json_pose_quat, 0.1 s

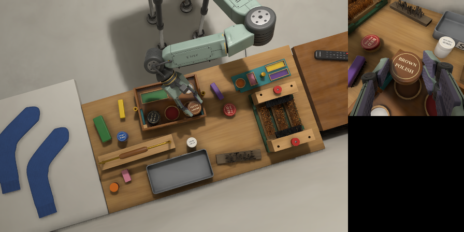R 702 -190 906, 70 36 -61, 46 -89 0, 53. Base. Camera 817 -311 1923, -10 4 -99, 34 94 0
{"arm": {"position": [0.702, -0.190, 0.906], "rotation": [0.104, -0.873, -0.211, -0.427], "gripper": 0.053}, "base": [0.000, 0.000, 0.000]}

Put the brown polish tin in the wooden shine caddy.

{"arm": {"position": [0.692, -0.201, 0.906], "rotation": [0.111, -0.869, -0.226, -0.425], "gripper": 0.046}}
